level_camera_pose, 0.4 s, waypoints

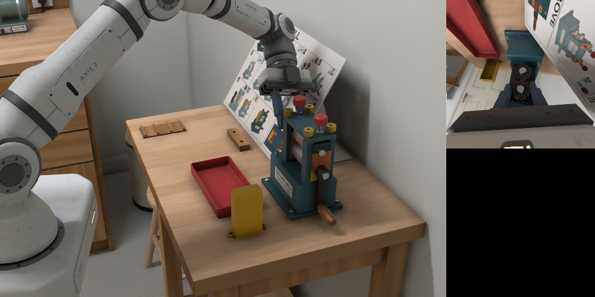R 135 548 1073, 11 68 -73, 93 19 31, 39. Base. Camera 1551, -1 49 87, 100 3 0
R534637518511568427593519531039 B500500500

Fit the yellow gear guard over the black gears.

R534636519511568427593519531054
